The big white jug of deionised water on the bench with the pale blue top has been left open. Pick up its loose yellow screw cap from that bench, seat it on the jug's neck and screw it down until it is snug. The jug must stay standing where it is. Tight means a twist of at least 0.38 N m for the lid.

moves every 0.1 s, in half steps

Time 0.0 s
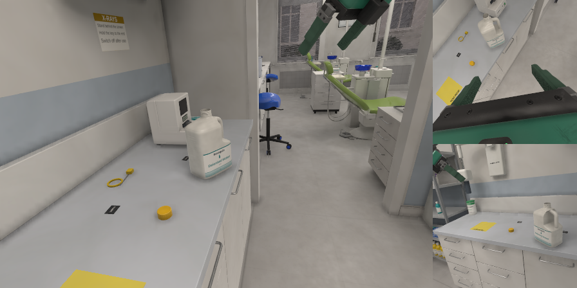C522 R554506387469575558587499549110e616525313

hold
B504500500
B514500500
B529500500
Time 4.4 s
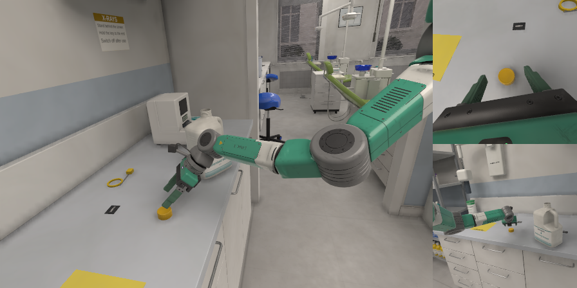C522 R448608406429569488484500599080e557556359

hold
hold
hold
R493522498e493492505
R483544495e488486513
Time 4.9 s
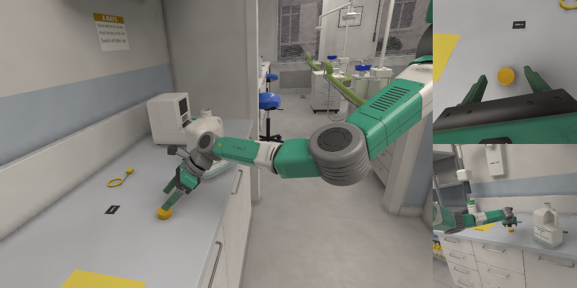C522 R447612406429569488484500599080e556556359

R481554494502502499500e483482517
R483554495e482480520
R488538496e487486518
R493520498500500500460e493492511
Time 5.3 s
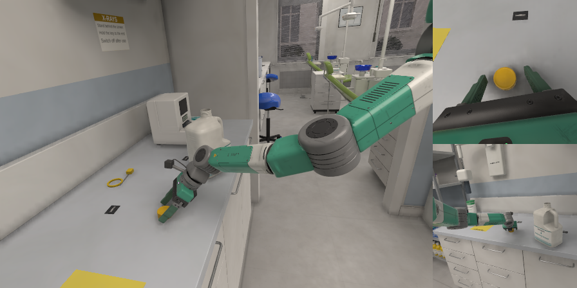C522 R444621405429569489485500599080e552552364

R499510498500498500460e496496506
R502504499500496500460
R500502500500498500477
R500500500
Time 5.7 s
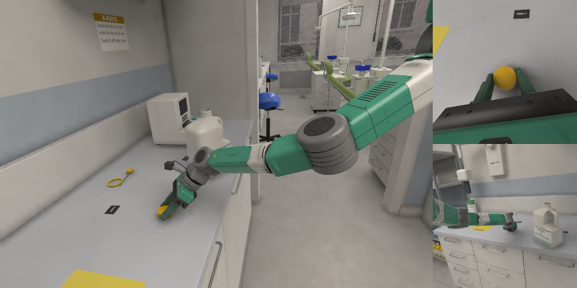C522 R444622405429569488483500599047e552552365

R500500500
hold
hold
hold
R501478502
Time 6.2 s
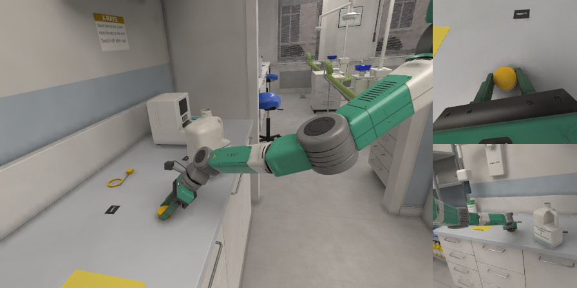C522 R444622405429569488484500599047e552552365

R503452503500498500500
R505424509500494500500
R510406520500492500500
R513398529500490500500e482452492
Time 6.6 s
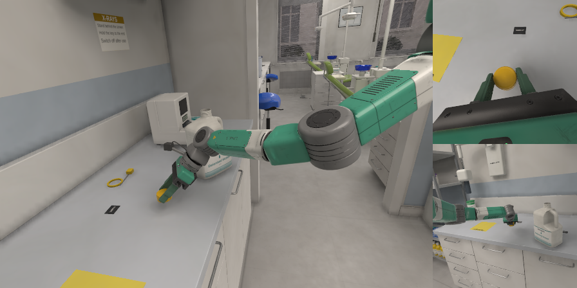C522 R446604408429569486479499598047e551546361

R515400535500490500500e474432499
R520402542499490498500e472434510
R522406547499490498500e475444520
R526410552500488500500e480456527
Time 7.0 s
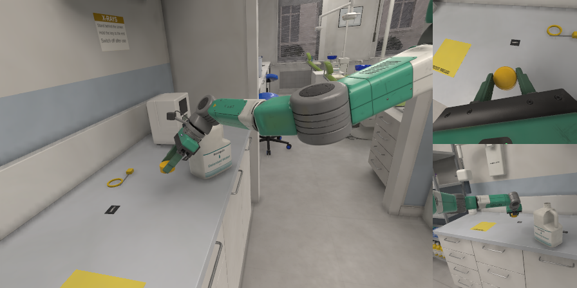C522 R450584417431569480472499596047e546534362

R526410554500488500500
R529416560499490498500
R530420564499490498500
R533424571500490500500
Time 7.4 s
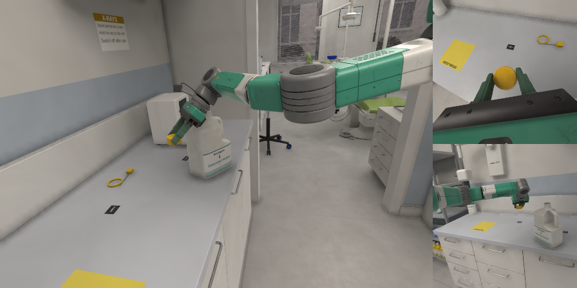C522 R456566430433570475465499594047e542525369

R534428575500490500500
R537434578500490500500e485450569
R539442582500490500500e488442577
R543450587500490500500e494450581
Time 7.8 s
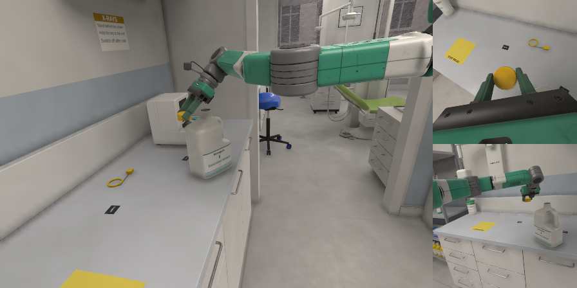C522 R465552447434569470458499591047e539515383

R543464588499490498500
R546476594499490498500
R546486594500490500500
R540500579501490502500
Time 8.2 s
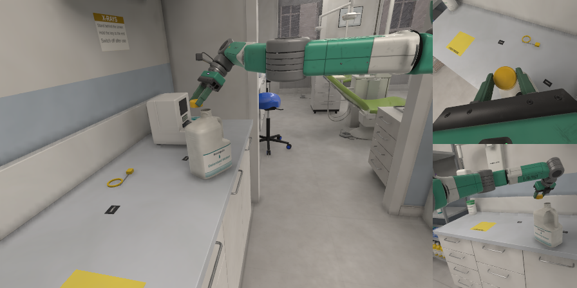C522 R474548467437570465451500587047e540511403

R531508561
R519510540500498500500
R511508524
R504504511
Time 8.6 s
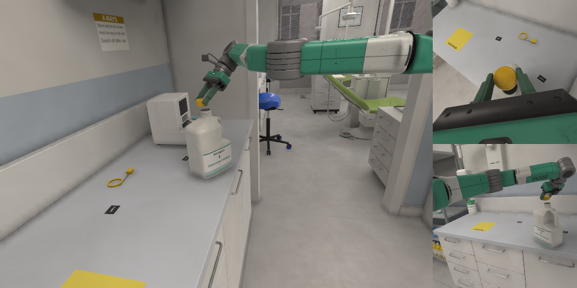C522 R478550474438570464449499586047e542512413

R501502504
hold
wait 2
R503502503
R509506507497500499500
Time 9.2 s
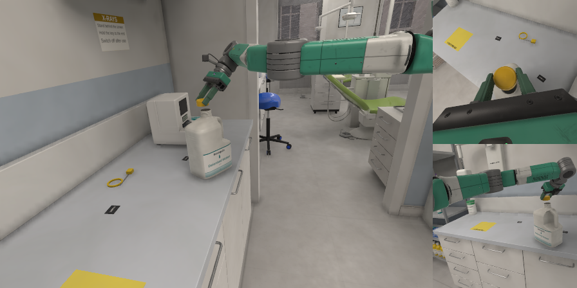C522 R478550475438570464450499586047e543512414

R512512508
R509516507
R505516502
R503514501
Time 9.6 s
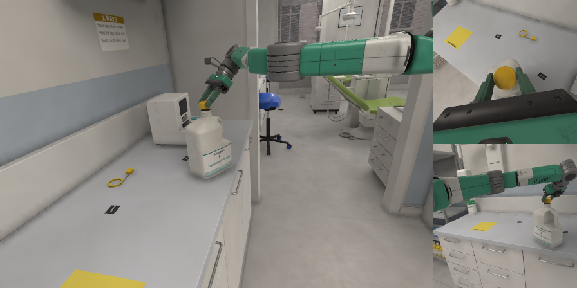C522 R480553476438569463450501586047e543513415

R500514500
R500514500
R500510500e498470501
hold
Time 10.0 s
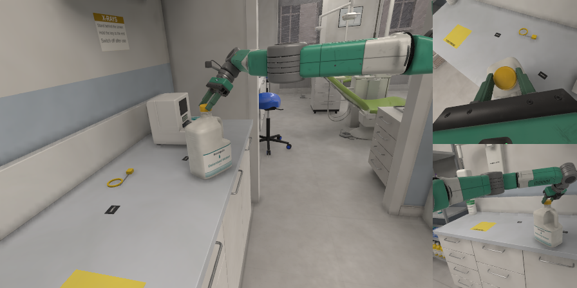C522 R480556476438569463450501586047e543512416

hold
hold
hold
hold
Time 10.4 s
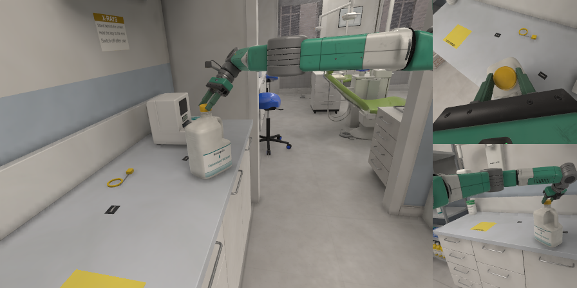C522 R480556476438569463450500586047e543510416

R500508500
R500516500
R500516500
R500512500500502500500
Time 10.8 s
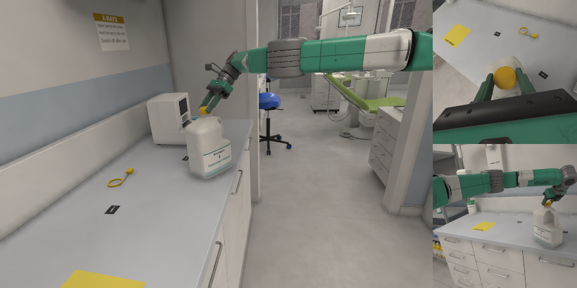C522 R480558476438569464450501586047e543511416

R500508500500516500500
R499504503500534500500
R498502505500554500500
R498502505500570500500
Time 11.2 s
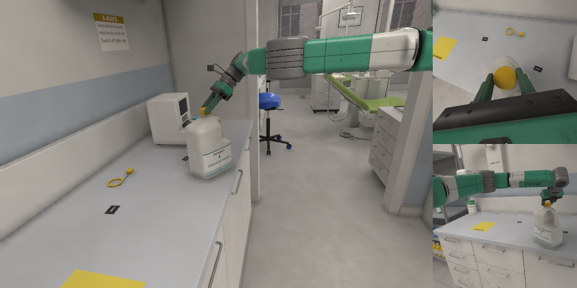C522 R480559477430569484478500597047e540511405

R498502507500576500500
R500502506498578501500
R500502506498578501500
R502502506499578498500
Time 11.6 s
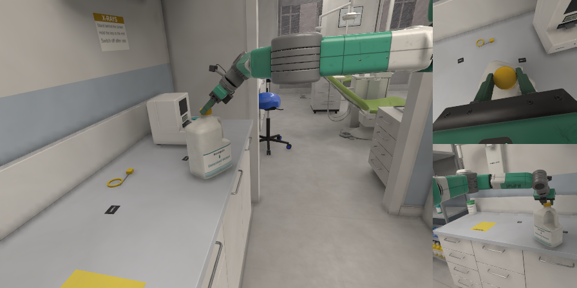C522 R480559478432569525534500594047e539510382

R503502508500578500500
R505504507498578501500
R506504504497576499500
R506504504497574499500
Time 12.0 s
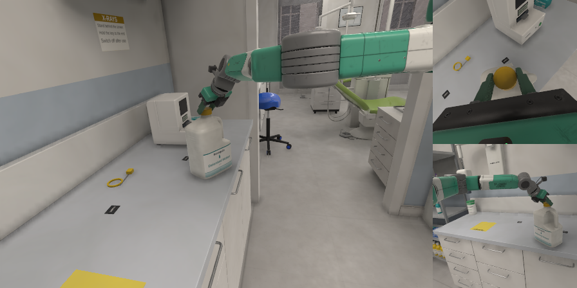C522 R481559479457570557580500560047e541510367

R505504502498570501500
R505504502498568501500
R505504502498572501500
R505504502498576501500
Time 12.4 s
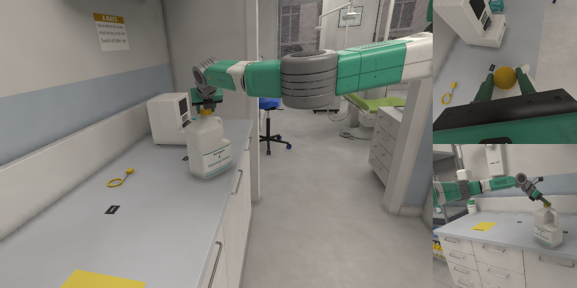C522 R482559480492570571599500512047e541518369

R504504500500570500500
R504504500500558500500
R504502500500540500500
R504502499500526500519
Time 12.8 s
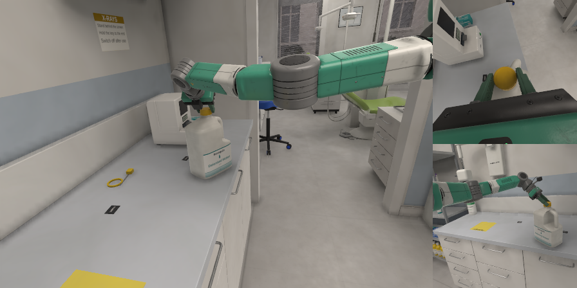C522 R483559480519569569597500474047e539521384

R502502499500514500500
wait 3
R500500500
hold
hold
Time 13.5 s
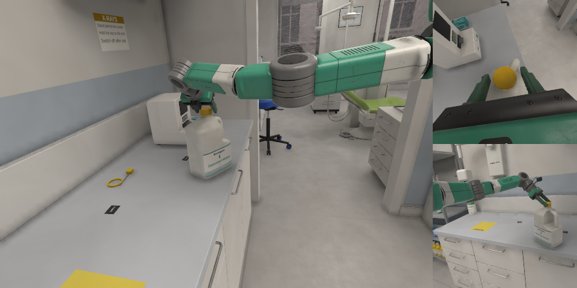C522 R483559479522570569595500470066e539521387

R498500501500482500500
R496498500500462500500
R495500498498438501500
R494498500498422501500
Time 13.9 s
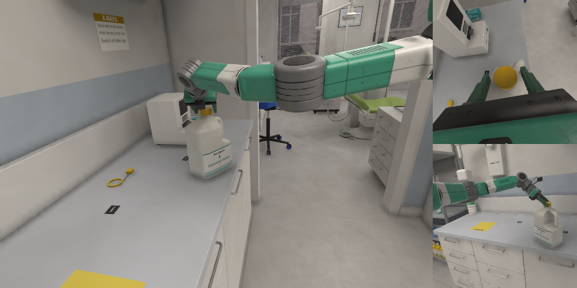C522 R482559480503571571600500496066e540521376

R496498500503420501500
R497500497503426501500e505434462
R499500496502428499500e502442489
R499500498500432500500
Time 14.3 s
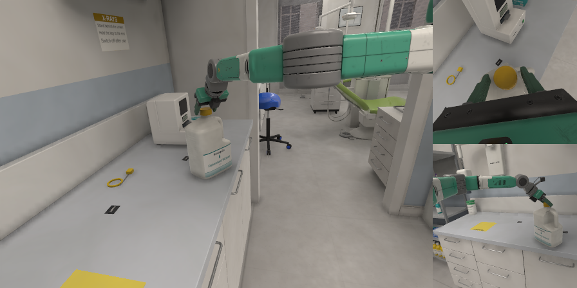C522 R481559479464570561586500551066e541508366

R497500499500432500500
R495500498501424502500
R494498496501414502500
R496498495501410502500
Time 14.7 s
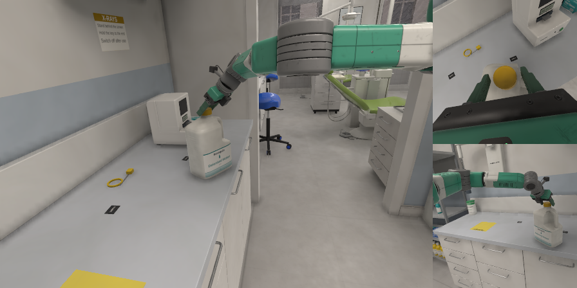C522 R480559478437570534547500588066e540505376

R498498494500408500500
R499500492498410501500
R502500493498410501500
R504502494498422501500
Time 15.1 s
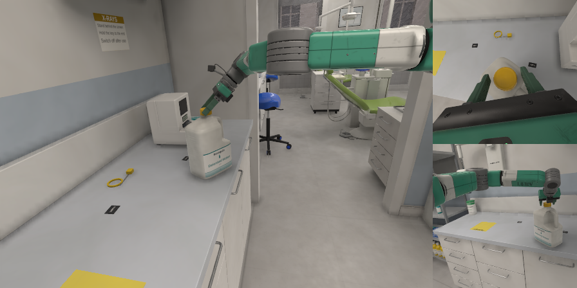C522 R480559477429569489483499599066e540508400

R505502496497438499500
R502502495497456499500
R504500499497472499468
R503502497497486499500
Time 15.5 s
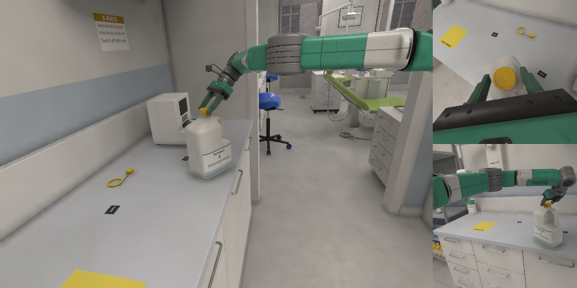C522 R480559476437569465451500587053e543510415

hold
hold
hold
R501502502500514500500
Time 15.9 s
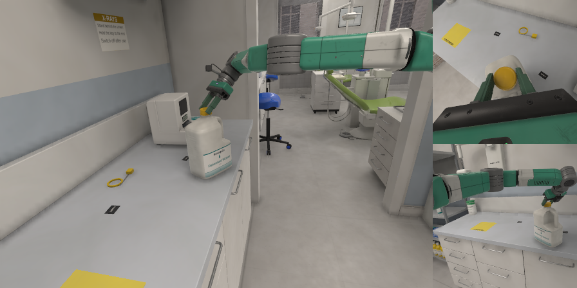C522 R480559476437569464450500587047e543510416

R499502503499532498500
R500504504499550498500
R500504504500566500500
R500506506499574498500
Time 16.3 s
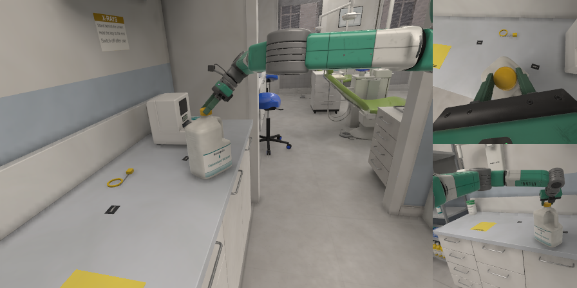C522 R480559477428569492489500599047e540508400

R502506506497574499500
R502508506500576500500
R502508506499576498500
R504510505497574499500e508496423
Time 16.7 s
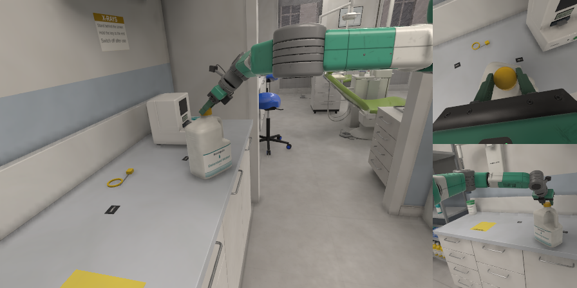C522 R480559478435569531542500591047e539507379

R506512504497574499500e510492434
R506512504497576499500
R507514502497572499500
R506514500497570499500
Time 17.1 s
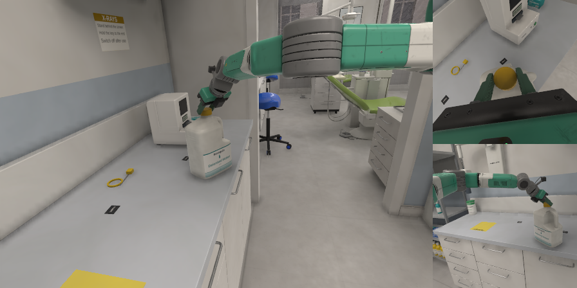C522 R481559479461569561584500555047e541505367

R504514500497564499500
R504514500497562499500
R506514500498562501500
R506514498498558501500
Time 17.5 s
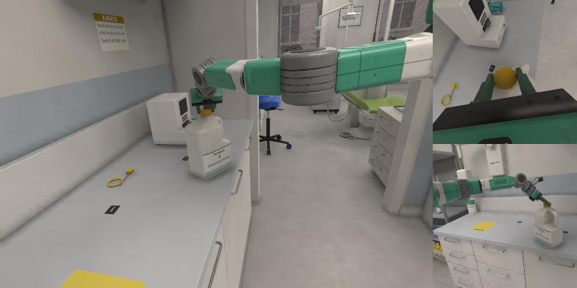C522 R482559480492569572599500512047e541517368

R504514499498552501500
R503514497498544501500
R503514497498540501500
R503514497498536501500
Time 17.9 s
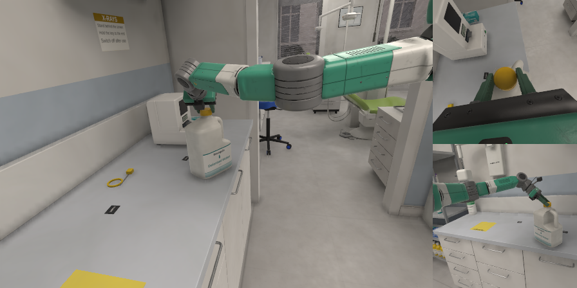C522 R483559480513569571598500482047e540521379

R503514497498530501500
R502514499498522501500
R502512499
hold
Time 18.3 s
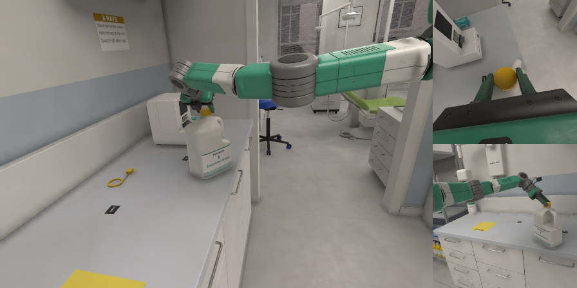C522 R483559479521569569596500472047e539521386

hold
R502506499498504501510
R502502499498504501515
R501498502
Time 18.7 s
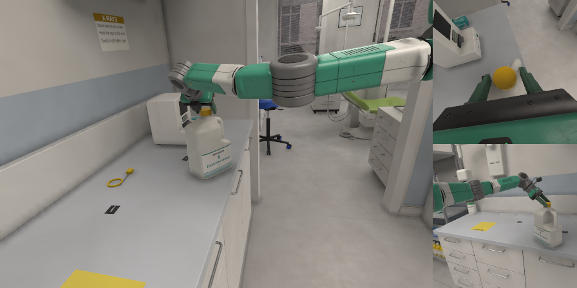C522 R483560479521570569596500471062e539521386

R500492500500502500528
R500480487500500500500
R497460475500494500500
R502438465500484500500
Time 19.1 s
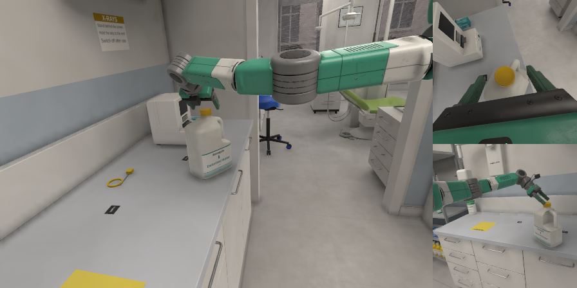C522 R483553476519570569596500474090e539519383

R512424457500476500500
R524420455500472500500
R535426462500472500500
R539436468502476499500
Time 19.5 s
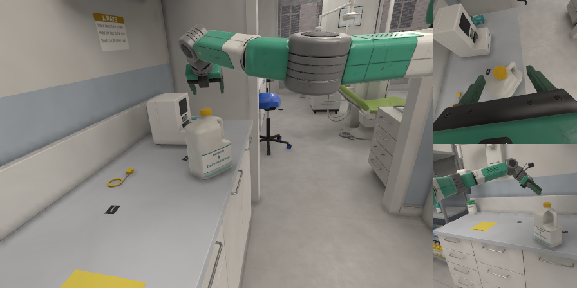C522 R488537467504570571600501494090e542510364

R536450476502480499500
R528464483502486499500
R519476489500490500500
R511486494
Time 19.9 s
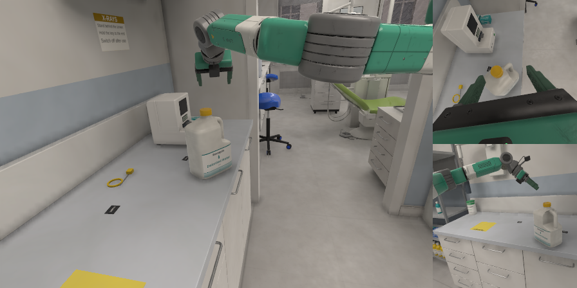C522 R494530464497570572600501504090e546504353

hold
hold
hold
hold
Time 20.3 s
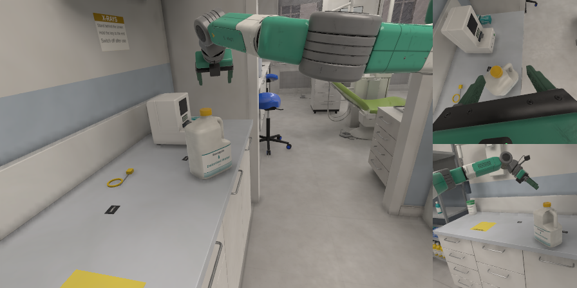C522 R494530464497570572600500504090e546504353

hold
hold
hold
hold
